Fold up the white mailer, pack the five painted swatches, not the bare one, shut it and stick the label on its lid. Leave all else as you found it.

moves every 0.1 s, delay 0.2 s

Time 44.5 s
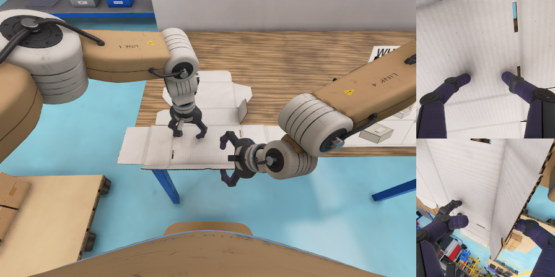C557 R510617313458581541500545411049t500469630i500535631e584534304 L484630336500600504401500517045t500532646i500470646e445539304 E500557

R499504536i500491498e510504499
R499510533
R502512526500500501500i500491499 Lt500498500
R511502504495499504500
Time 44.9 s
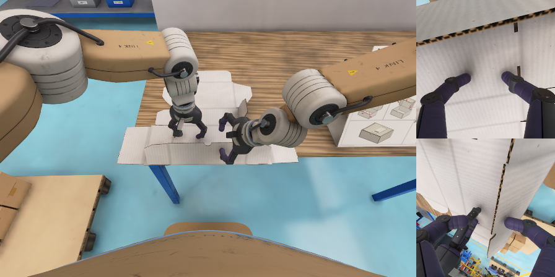C557 R510620326458581540501545411045t500469630i500530629e588535303 L484630336500600504401500517045t500532646i500470646e445539304 E500557

R521491484489498506500i500495501 Li500495502
R527492473487497508500i500498501
R530498470488497508500i500501501
R534508469494497508500i500502501
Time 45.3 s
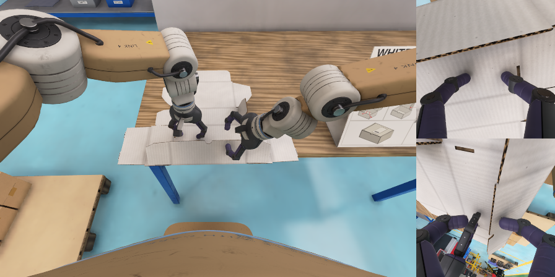C557 R519619319449582527500531405040t500469630i500526629e601536298 L484630336501600504401500517045t500531646i500469646e445539304 E500557

R534515469500497508500i500502501 Lt500499500
R521511480502498505500i500503501
Ri500504500 Li500495503
Ri500503500 Lt500499500i500494503
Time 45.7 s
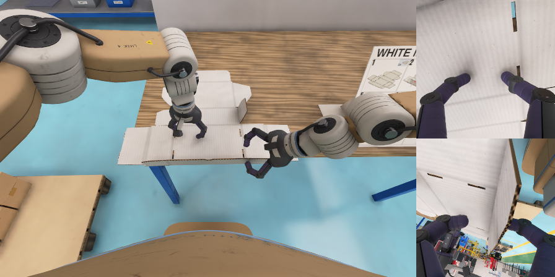C557 R529623310441577524500530404042t500469630i500528630e619543286 L484630336500600504401500517045t500532646i500470646e444539304 E500557

hold
R500499499 Li500494503
hold
R508501502500499502500t500496505i500511513
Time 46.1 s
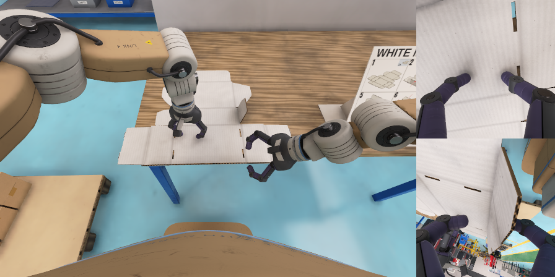C557 R530624310441577523501529404045t500469630i500530630e620543285 L484630336501600504401500517045t500531646i500470646e444539304 E500557

R523504506501498506500t500491513i500513516 Li500493503
R533504510501497507500t500488515e525502472
R535501513501497506500i500504505e518497478
R525496520501497504500t500495505 Li500492503
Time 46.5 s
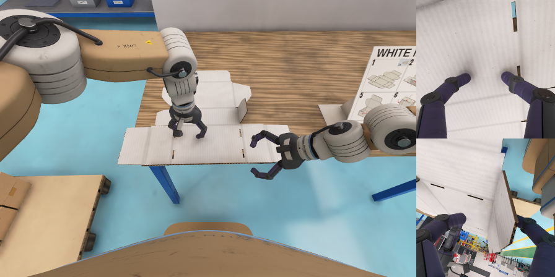C557 R538625312436573522501530405067t500460642i500543645e627544278 L484630336501600504401500517045t500532646i500470646e444539304 E500557

R510492525t500497501
R496489528t500499499
R488489528t500500499
R482490524 Lt500499501i500491503
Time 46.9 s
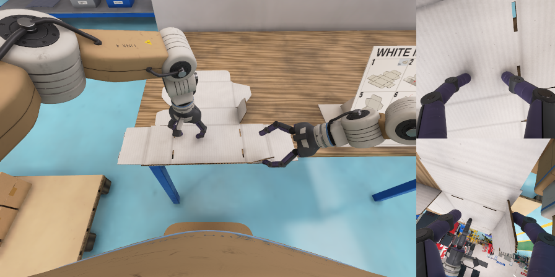C557 R543622324432571521503531405075t500455646i500546646e627542278 L484630336501600504401500517045t500531646i500470646e444539304 E500557

R476490519i500496500
R472491512
R469493504i500495500
R469496496
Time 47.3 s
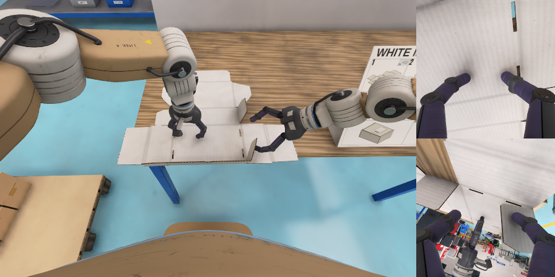C557 R533619331433571521503531405073t500455646i500545646e620541286 L484630336501600504401500517045t500531646i500469647e444539304 E500557

R472497489e486502511
R489498492i500498501e495499504
R515498506i500500501e508496494
R535500510e517498486 Li500491502
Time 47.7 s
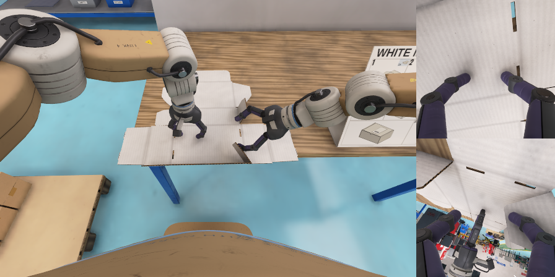C557 R525618328433571521503531405069t500455646i500541646e615541290 L484630336501600504401500517045t500531646i500469647e444539304 E500557

R542501503e523497479
R533501497i500502500e518498483 Lt500501500
R516500497e509499491
R503499499500500500500e502500498
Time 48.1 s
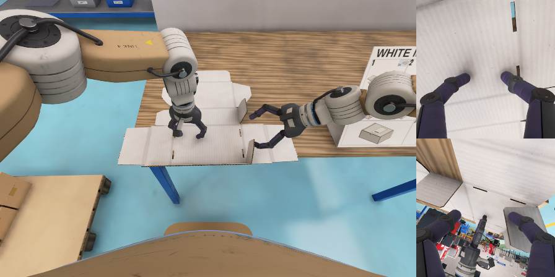C557 R541619330432571521503531405071t500455646i500543647e623540283 L484630336500600504401500517045t500531646i500470646e444539304 E500557

Re499499501 Li500490503
R498499499
Lt500501500
hold
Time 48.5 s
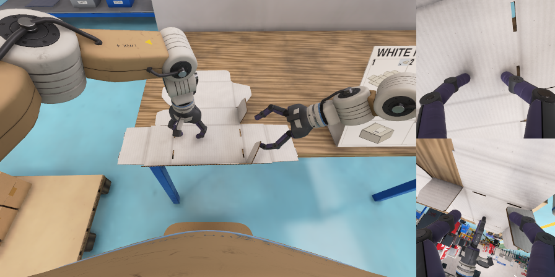C557 R541619330432570521503531405072t500455646i500543647e623540282 L484630336501600504401500517045t500531646i500469646e444539304 E500557

R497492497499499496500t500488500i500512499 L497502496500505501500
R494480493498498490500t500480501i500520500 L495489494500512502500
R492471490497497485500 L493477493500517502500
R492468488497497483500t500491500 L492469493500518501500i500502499
R489474490497497484500 L491471492501518499500i500507498
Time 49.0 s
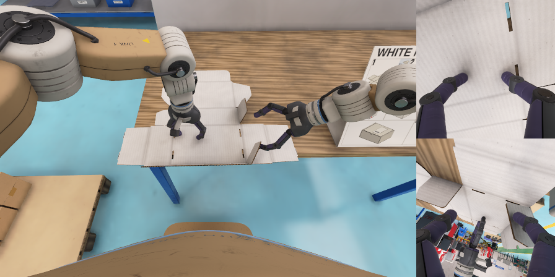C558 R539612327441579518509528404106t500438647i500560647e620532284 L483626334500600504405499531055t500532646i500461649e441535304 E500557

R484485495497496486500 L488478491502517496500i500508498
R480493499498495488500t500501500 L485484490502516494500
R477497500498495489500 L483487489503516492500e460488497
R477499500498495489500e456486519 L484488488503516491500e459491495
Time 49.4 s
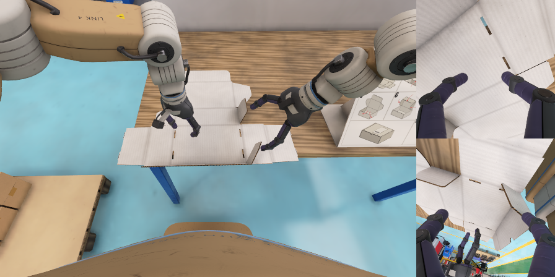C558 R535605325456589513518522404111t500436646i500563647e608521292 L479617331505600506414501552048t500532646i500467647e429527305 E500557

R477499500498495489500 L483487488503516491500
R477499501499496490500 L484487489503515491500
R477500500499496490500 L484489488503515492500
R477499500499495490500 L485487488503516492500
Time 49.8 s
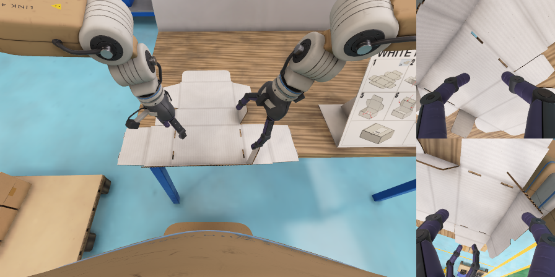C558 R526606326470595507528516405110t500437646i500563647e590516299 L473612327519598508430508571047t500532646i500469647e411524301 E500557

R478499501499495490500 L485487489503516491500
R478499501499495490500 L485488489503516491500
R478499500498495490500 L484488489503516491500
R479500500498495490500 L485488489503515492500
